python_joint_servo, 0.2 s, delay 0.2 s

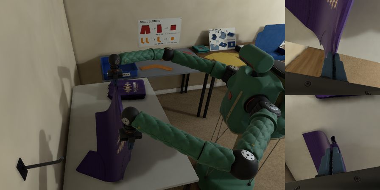R joints 102 26 -93 60 -83 96 -67, 1010 -196 265, 3 0 -100, -98 -19 -3, 4. L joints 105 51 -94 82 96 -97 -49, 890 426 267, 4 1 -100, -98 -19 -4, 4. Torso joints 537. Base. Camera 856 1110 1068, -4 -82 -57, -100 4 0
right.servo_j([1.784, 0.458, -1.614, 1.055, -1.451, 1.668, -1.163])
right.gripper.move(0.004)
left.servo_j([1.839, 0.894, -1.643, 1.424, 1.682, -1.693, -0.849])
left.gripper.move(0.004)
torso.move(0.537)
base.move(0.000, 0.000, 0.000)

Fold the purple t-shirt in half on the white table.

right.servo_j([1.771, 0.542, -1.612, 1.219, -1.485, 1.595, -1.086])
right.gripper.move(0.002)
left.servo_j([1.825, 0.955, -1.639, 1.551, 1.633, -1.639, -0.787])
left.gripper.move(0.001)
